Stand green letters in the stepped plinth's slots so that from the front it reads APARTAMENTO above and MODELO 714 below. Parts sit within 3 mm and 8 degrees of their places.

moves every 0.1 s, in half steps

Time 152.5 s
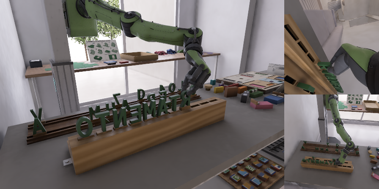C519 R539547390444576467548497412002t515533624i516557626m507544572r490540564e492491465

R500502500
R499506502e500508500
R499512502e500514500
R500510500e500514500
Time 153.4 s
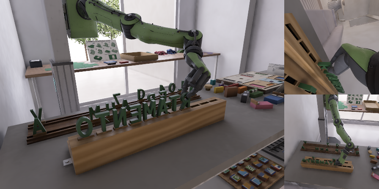C519 R539549390444576467548497412002t515533624i516557626m507544572r490540564e493493465

Rt500499500i500501500
Rt500498500i500502500
Rt500496500i500504500
Rt500495500i499505500
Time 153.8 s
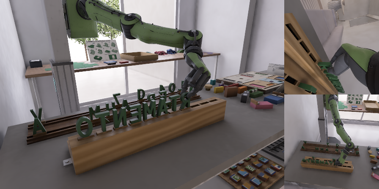C519 R539549390444576467548498412006t515531624i516559626m507544572r490540564e493493465

Rt500494500i499509500m500500501r500500501
Rt500497500m500500502
Rr500500502
hold
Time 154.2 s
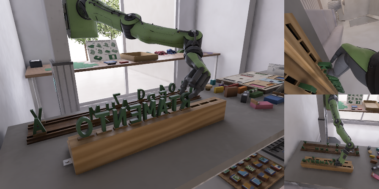C519 R539549390444576467548498412015t514526624i515568626m507544573r490540566e492494465

hold
hold
R499494502m500500501
R499482502
R500468500e500470500
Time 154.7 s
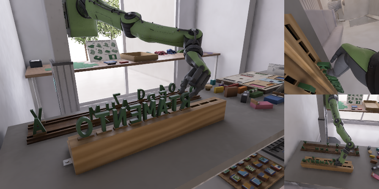C519 R539548390444576467548497412015t514526624i515568626m507544574r490540566e492491465

R500454500e501462498
R500444500e501454498
R499444502e501452498
R498452503e500456500
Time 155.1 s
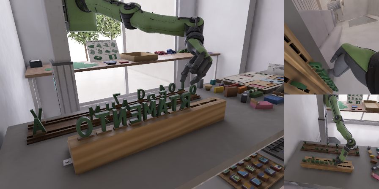C519 R539538390444576467548497412015t514526624i515568626m507544574r490540566e493482465

R499460502e500458500
R499474502e500468503
hold
hold
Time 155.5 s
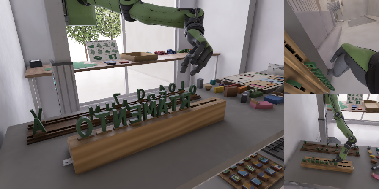C519 R539530390444576467548497412015t514526624i515568626m507544574r490540566e492475465

hold
hold
hold
R511510498496486502500
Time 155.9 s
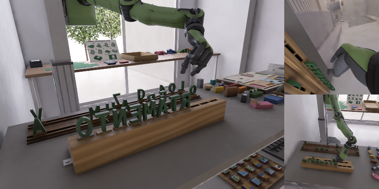C519 R539530390444576467548497412015t514526624i515568626m507544574r490540566e492475465

R522522497491470506500
R527530497490464507500
R527528497491464506500
R524526498491464506500
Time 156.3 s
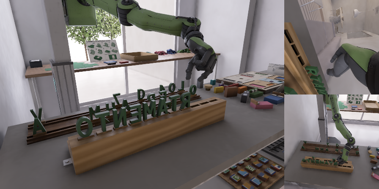C519 R545536389451571449568495427015t514526624i515568626m507544574r490540566e488480464

R523526499491464506500
R522524501492464507500
R519524501492466507500
R518522503494466505500
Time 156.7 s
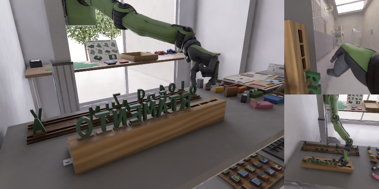C519 R550541388463565434585495448015t514526624i515568626m507544574r490540566e483484462

R516522505494464505500
R514520505492464507500
R511520505494464508500
R510518507495464506500
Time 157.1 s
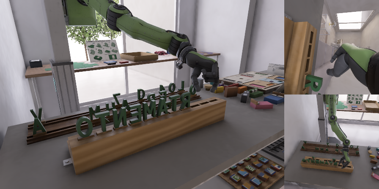C519 R553545389480560423596498473015t514526624i515568626m507544574r490540566e477485458

R509518509495464506500
R506516512497464508500
R503516512497464508500
R501516513496464509500
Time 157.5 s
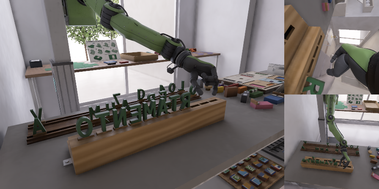C519 R555549391498557418600503500015t514526624i515568626m507544574r490540566e472484454

R499514514497464510500
R498512516499464509500
R497512515499464509500
R494510518499466509500
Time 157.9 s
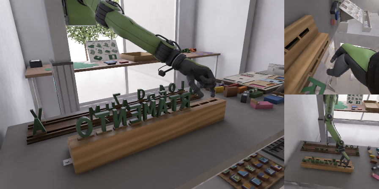C519 R556552394517556419596511527015t514526624i515568626m507544574r490540566e468482451

R493508520499466512500
R490508520499464512500
R487506521500464510500
R486506522502464511500
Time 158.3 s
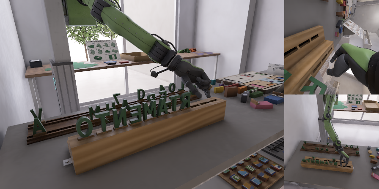C519 R555554399533557425584518551015t514526624i515568626m507544574r490540566e466478448

R485504524502464511500
R484504525502466511500
R481504526502466511500
R478502526502464511500
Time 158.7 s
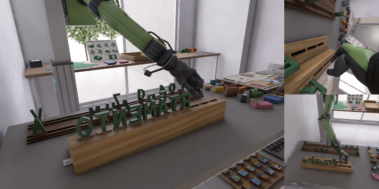C519 R552555404545561435568524569015t514526624i515568626m507544574r490540566e465474446

R476502527502464511500
R473504530503466512500
R470504530505466511500
R469502532505464511500
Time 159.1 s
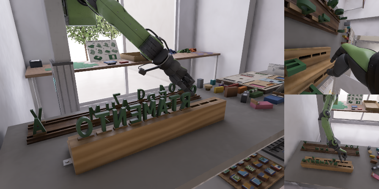C519 R547556412557567452542527587015t514526624i515568626m507544574r490540566e464470444

R466502532506464509500
R462502534509464509500
R460502535509466509500
R458500537509466509500
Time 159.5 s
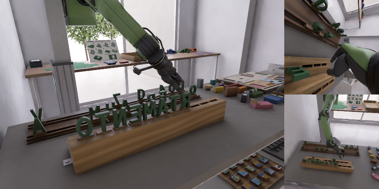C519 R539557420563572471515525596015t514526624i515568626m507544574r490540566e463468443

R456500540510464507500
R453498540511464505500
R449498542512464504500
R448498544514466505500
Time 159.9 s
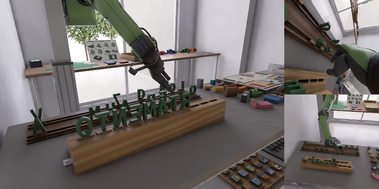C519 R530557428564576491491518598015t514526624i515568626m507544574r490540566e462466442

R445496544515466503500
R443496547516466502500
R439496550519468501500
R437496553520468500500
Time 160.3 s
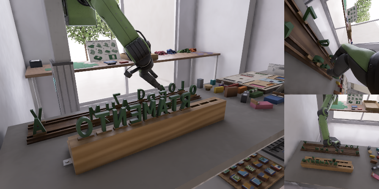C519 R518557439562577516466507594015t514526624i515568626m507544574r490540566e461465441

R434496553521470498500
R434500553521474495500
R438506551516480495500
R454520539506492495500
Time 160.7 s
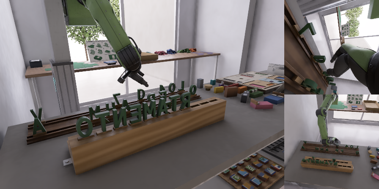C519 R503556451558571540448495585015t514526624i515568626m507544574r490540566e456465440

R473530523497502498500
R490532510491508499500
R498528503491510499500
R500518503
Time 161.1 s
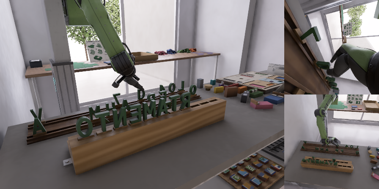C519 R498563455561570536450499587015t514526624i515568626m507544574r490540566e452467440

hold
hold
hold
Rt500505500i500493500
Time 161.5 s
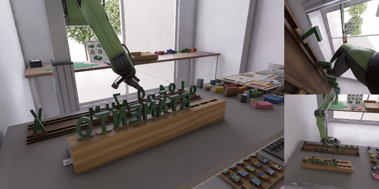C519 R498564456561571535451500587015t515526624i515568626m507544574r490540566e452467440

hold
Rt501505500i501492499
Rt500504500i501493499
Rt500504500i501494500
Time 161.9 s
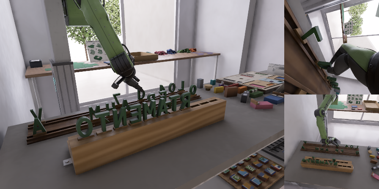C519 R498564456561571535451500587003t515532624i516558625m507544574r490540566e452467440

Rt500504500
Rt500501500i500499500
Rt500501499i500498499m500500499r500500499
R500492497504500498500m500500498r500500498
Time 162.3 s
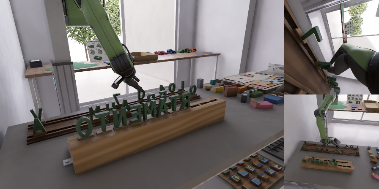C519 R498564455561570535451499587003t515533624i516557626m507544574r490540566e452467440

R499478492511498498500t501504499i501496499
R507464488516498499500m500500498
R522454484516496499500
R546450481510496500500r500501499
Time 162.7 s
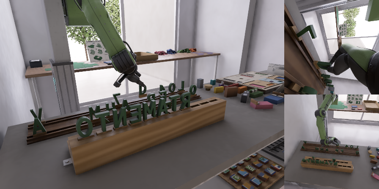C519 R502556452561566544449490585002t515534624i516557626m507544572r490540564e453468440

R570448482502498501500
R587448479494504505500
R592452476488510506500
R593460474485516507500
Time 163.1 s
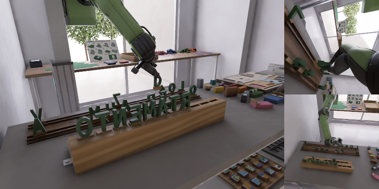C519 R520545448560571538452493588002t515534624i516557626m507544572r490541563e463464442

R591472470482522504500
R585484465480528503500
R575492465480532503500
R566498467483534503500
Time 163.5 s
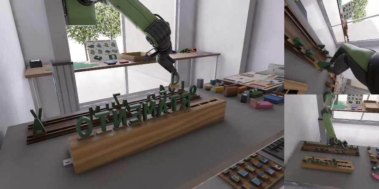C519 R538542440563576514472505596002t515534624i516557626m507544572r490541563e470460444

R560500469484534501500
R556502471486534499500
R553504472487536498500
R550504472488536496500
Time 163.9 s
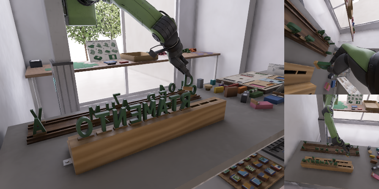C519 R550542432564576489499515599002t515534624i516557626m507544572r490541563e473459445

R546504474488534496500
R542504473489534495500
R539502474490536493500
R537502477490536493500
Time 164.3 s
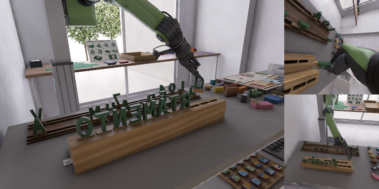C519 R558543427561573469522522595002t515534624i516557626m507544572r490541563e474459446

R533500479489536492500
R527500480490534490500
R523500482493534490500
R517500483494536488500
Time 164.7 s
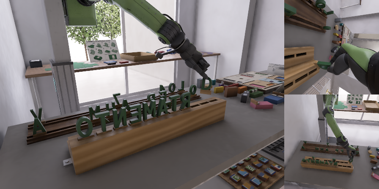C519 R565543421554565447551525582002t515534624i516557626m507544572r490541563e474460446

R515498483494536488500
R512498484494534488500
R506500485494534488500
R504500488495536486500
